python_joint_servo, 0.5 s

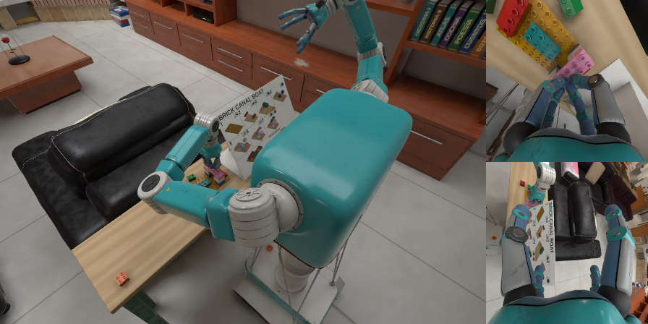R joints 37 80 24 118 -61 85 -89, 356 -307 504, 48 69 -54, 82 -58 -1, 126, tips 0 -73 123, 72 0 123, 0 72 123, -72 0 123. L joints 65 25 -62 95 -112 97 72, 426 62 93, 0 0 -100, 100 -6 0, 15, tips 0 14 123, 5 0 124, 0 -14 124, -5 0 124. Torso joints 450. Base. Camera -119 489 858, 45 -50 -74, -76 -65 -2
right.servo_j([0.642, 1.391, 0.414, 2.065, -1.060, 1.477, -1.552])
right.gripper.move(0.126)
right.move_thumb(0.000, -0.073, 0.123)
right.move_index(0.072, 0.000, 0.123)
right.move_middle(0.000, 0.072, 0.123)
right.move_ring(-0.072, 0.000, 0.123)
left.servo_j([1.128, 0.445, -1.077, 1.662, -1.961, 1.697, 1.264])
left.gripper.move(0.015)
left.move_thumb(0.000, 0.014, 0.123)
left.move_index(0.005, 0.000, 0.124)
left.move_middle(0.000, -0.014, 0.124)
left.move_ring(-0.005, 0.000, 0.124)
torso.move(0.450)
base.move(0.000, 0.000, 0.000)

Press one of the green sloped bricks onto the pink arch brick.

left.servo_j([1.117, 0.476, -1.051, 1.729, -1.999, 1.694, 1.393])
left.gripper.move(0.033)
left.move_thumb(0.000, 0.026, 0.124)
left.move_index(0.027, 0.000, 0.123)
left.move_middle(0.000, -0.027, 0.123)
left.move_ring(-0.028, 0.000, 0.124)
